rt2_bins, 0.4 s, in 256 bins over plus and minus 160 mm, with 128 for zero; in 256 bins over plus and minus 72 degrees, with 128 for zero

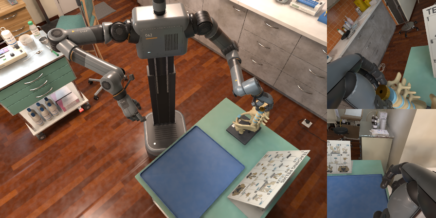R 483 -145 474, -12 44 -89, 99 15 -6, 28, tips 17 16 108, 27 77 109, 6 43 74, -13 40 67. L 423 537 298, -1 3 -100, -12 -99 -3, 27, tips 17 -24 123, 25 -68 124, 6 -68 124, -13 -40 66. Base. Camera 1100 -79 1389, -57 4 -82, 11 99 -3

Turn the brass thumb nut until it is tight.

0 128 128 128 128 128 128 182 128 128 128 128 128 128 128 128 128 128 128 128 128 128 128 127 127 124 197 128 126 128 128 126 128 128 128 128 128 128 128 128 128 128
